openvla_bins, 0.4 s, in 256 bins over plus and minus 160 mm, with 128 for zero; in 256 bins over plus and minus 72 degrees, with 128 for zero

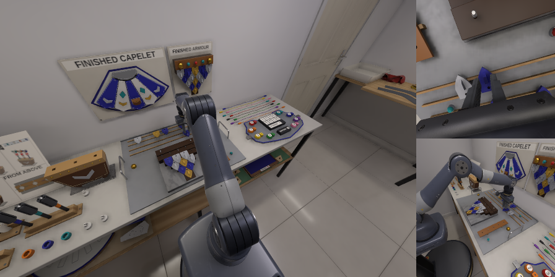R -139 -53 907, 0 70 71, -88 33 -34, 21. Base. Camera 675, 0 -70 -72

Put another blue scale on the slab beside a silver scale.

127 127 130 128 128 128 49 128 128 128
